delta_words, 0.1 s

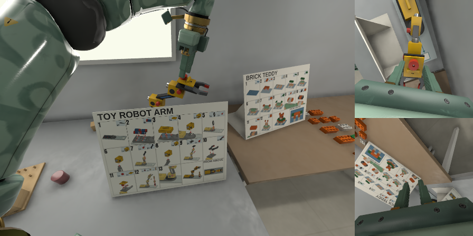R 515 272 130, -20 72 67, -43 55 -72, 22. L 28 160 420, -18 98 5, 42 3 91, 44. Base. Head 18 42. Camera 486, 0 67 74, 100 0 0

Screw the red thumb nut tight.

R right 0 L left 1 down 2 away 1 tipaway 5 ccw 26 tipright 1 B500500500 E501500
